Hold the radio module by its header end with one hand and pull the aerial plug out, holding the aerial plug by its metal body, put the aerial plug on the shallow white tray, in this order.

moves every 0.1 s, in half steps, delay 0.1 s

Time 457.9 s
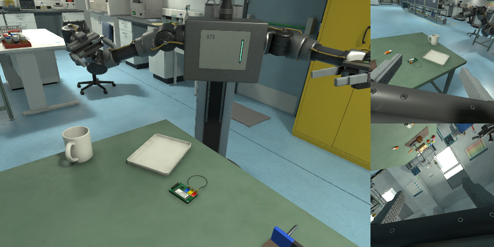C528 R430551459567514427572463559110e392582558 L597551415402520496499514599110e680558479

hold
R504502494501502497500
R508506485504506494500
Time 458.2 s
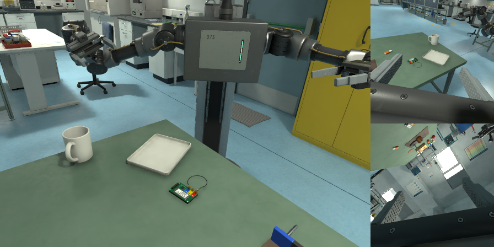C528 R430551459567513427572463559110e392582558 L597551415402520496499514599110e680558479

R515512472505512488500
R521518461507516483497
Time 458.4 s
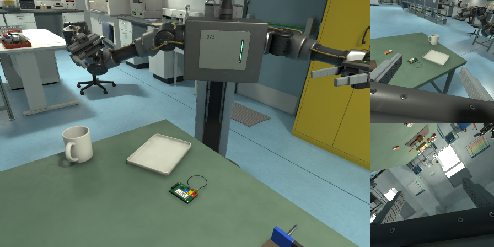C528 R431552457565513425572460556110e392583557 L596551415402520496499514599110e680558479

R527522451510520479500
R532524442513524476500
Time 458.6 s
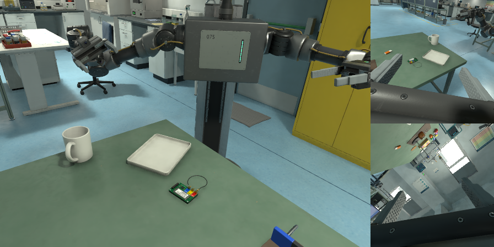C528 R433554452561511422573453550107e393585556 L596551415402520496499514599110e680558479

R534526438514526475500
R536528438514526475496
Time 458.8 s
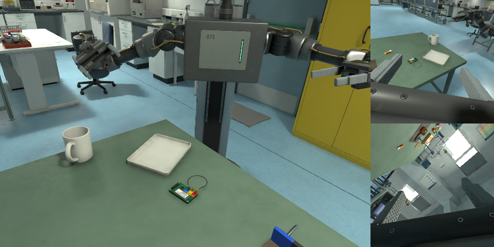C528 R437556446555510417572444541107e394587554 L596551415402520496499514599110e680558479

R537528435514526475500
R539530434514526475500
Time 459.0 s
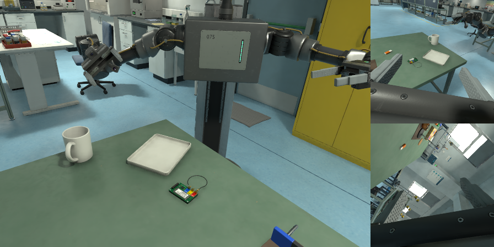C528 R441560439548510413570436531103e394587550 L597551415402520496499514599110e680558479

R541530433514526475500
R542530432515526477495
